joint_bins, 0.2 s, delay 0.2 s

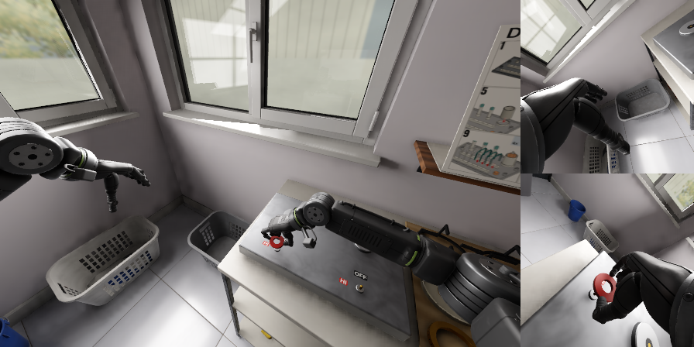R joints 71 25 -81 95 84 -56 -18, 481 49 879, -1 1 -100, 13 99 1, 26, tips 14 13 91, 13 66 92, 5 37 53, -8 36 47, -18 35 43. L joints -67 78 95 125 87 -81 24, 387 418 1086, 0 0 -100, -100 0 0, 81, tips 13 10 103, 18 -89 104, 3 -90 105, -11 -90 102, -24 -88 86. Torso joints 687. Base. Camera 139 23 1376, 80 19 -56, 23 -97 0

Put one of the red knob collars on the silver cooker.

123 127 128 125 127 132 124 34 128 128 128 128 128 128 128 128 128 128 128 128 128 128 128 128 128 128 128 128 128 128 255 128 128 128 128 128 128 128 128 128 128 128 128 128 128 128 128 128 128 128
